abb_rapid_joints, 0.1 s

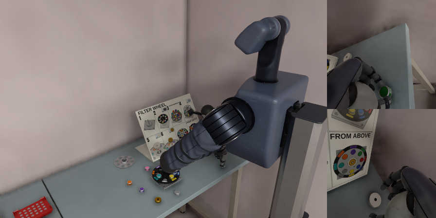R joints 8 11 -11 106 -24 -102 71, 475 -306 89, 0 0 -100, 39 -92 0, 32, tips 15 15 124, 15 79 125, 6 43 74, -10 40 66, -21 39 59. L joints 42 3 -100 93 21 -52 35, 288 -188 18, 0 0 -100, -34 94 0, 10, tips 15 -29 124, 15 -64 125, 6 -44 72, -10 -40 64, -21 -39 57. Torso joints 859. Camera -285 844 891, 63 -65 -42, -72 -69 -3
T_ROB_R: MoveAbsJ [7.7,11.2,-11.0,106.1,-24.1,-102.0,70.6], vmax, fine, tool0;
T_ROB_R: g_MoveTo 31.7;
T_ROB_R: Set_thumb [15.5,14.7,124.5];
T_ROB_R: Set_index [15.3,79.4,125.4];
T_ROB_R: Set_middle [6.4,43.5,73.9];
T_ROB_R: Set_ring [-9.7,40.5,66.3];
T_ROB_R: Set_little [-21.1,39.3,59.2];
T_ROB_L: MoveAbsJ [42.5,2.7,-99.7,92.7,20.8,-51.5,35.3], vmax, fine, tool0;
T_ROB_L: g_MoveTo 9.7;
T_ROB_L: Set_thumb [15.3,-29.4,123.8];
T_ROB_L: Set_index [15.3,-64.4,124.9];
T_ROB_L: Set_middle [6.4,-43.7,71.6];
T_ROB_L: Set_ring [-9.7,-40.4,63.5];
T_ROB_L: Set_little [-21.0,-39.4,57.1];
Set_torso [859.1];

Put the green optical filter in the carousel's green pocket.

T_ROB_R: Set_index [15.3,79.5,125.4];
T_ROB_R: Set_middle [6.4,43.7,73.3];
T_ROB_R: Set_ring [-9.8,40.6,65.5];
T_ROB_R: Set_little [-21.7,39.5,59.1];
T_ROB_L: g_MoveTo 0.0;
T_ROB_L: Set_thumb [15.9,-39.3,121.3];
T_ROB_L: Set_index [16.3,-54.9,122.2];
T_ROB_L: Set_middle [6.4,-43.7,68.7];
T_ROB_L: Set_ring [-9.7,-40.4,60.6];
T_ROB_L: Set_little [-20.3,-39.4,55.5];
